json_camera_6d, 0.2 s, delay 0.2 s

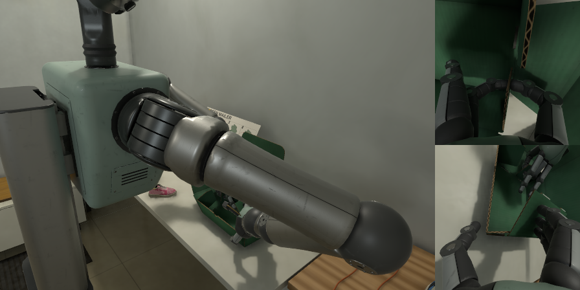R 83 261 975, -9 27 96, 53 -80 27, 99, tips 0 -59 145, 23 58 147, 0 58 147, -23 58 147. L 29 224 1218, 11 95 30, -62 -17 76, 0, tips 0 12 128, 23 -87 141, 0 -4 130, -23 -89 140. Base. Camera 702, 2 -93 -38
{"right": {"position": [0.083, 0.261, 0.975], "rotation": [-0.845, -0.532, 0.065, 0.527, -0.804, 0.275], "gripper": 0.099, "thumb": [0.000, -0.059, 0.145], "index": [0.023, 0.058, 0.147], "middle": [0.000, 0.058, 0.147], "ring": [-0.023, 0.058, 0.147]}, "left": {"position": [0.029, 0.224, 1.218], "rotation": [-0.774, 0.269, -0.574, -0.624, -0.168, 0.763], "gripper": 0.000, "thumb": [0.000, 0.012, 0.128], "index": [0.023, -0.087, 0.141], "middle": [0.000, -0.004, 0.130], "ring": [-0.023, -0.089, 0.140]}, "base": [0.000, 0.000, 0.000]}

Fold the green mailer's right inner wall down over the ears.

{"right": {"position": [0.084, 0.256, 0.985], "rotation": [-0.866, -0.498, 0.053, 0.489, -0.820, 0.297], "gripper": 0.082, "thumb": [0.000, -0.049, 0.145], "index": [0.023, 0.048, 0.147], "middle": [0.000, 0.048, 0.147], "ring": [-0.023, 0.048, 0.147]}, "left": {"position": [0.029, 0.226, 1.219], "rotation": [-0.773, 0.267, -0.575, -0.625, -0.165, 0.763], "gripper": 0.000, "thumb": [0.000, -0.003, 0.118], "index": [0.023, -0.089, 0.140], "middle": [0.000, 0.018, 0.112], "ring": [-0.023, -0.090, 0.140]}, "base": [0.000, 0.000, 0.000]}
